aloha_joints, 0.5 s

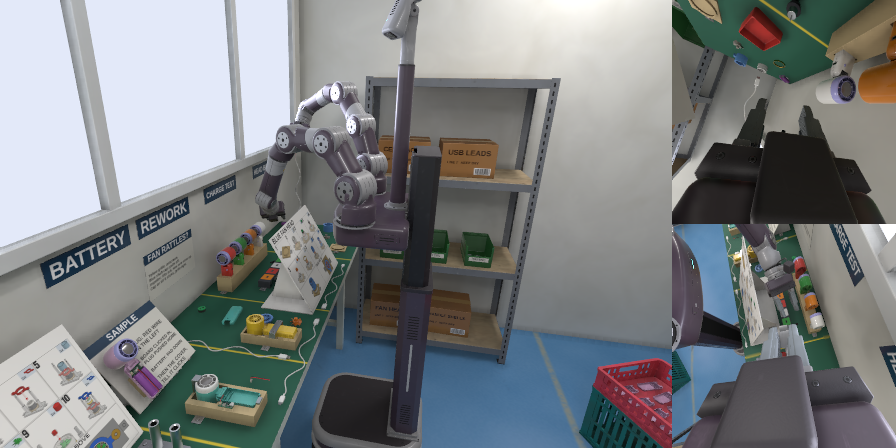R joints 39 24 5 83 -144 -94 50, 421 -313 489, 9 69 -72, 99 -10 2, 15. L joints -26 36 42 77 106 44 40, 452 -164 220, 13 -80 -58, 95 27 -16, 48. Torso joints 835. Base. Camera -113 1308 744, 19 -92 -33, -98 -21 2
[-0.445, 0.634, 0.739, 1.345, 1.846, 0.769, 0.703, 0.51, 0.685, 0.424, 0.094, 1.448, -2.507, -1.634, 0.865, 0.16, 0.835, 0.000, 0.000, 0.000]

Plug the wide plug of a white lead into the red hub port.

[-0.521, 0.936, 0.665, 1.039, 1.860, 0.826, 0.617, 0.51, 0.526, 0.572, 0.063, 1.293, -2.408, -1.710, 0.955, 0.00, 0.835, 0.000, 0.000, 0.000]
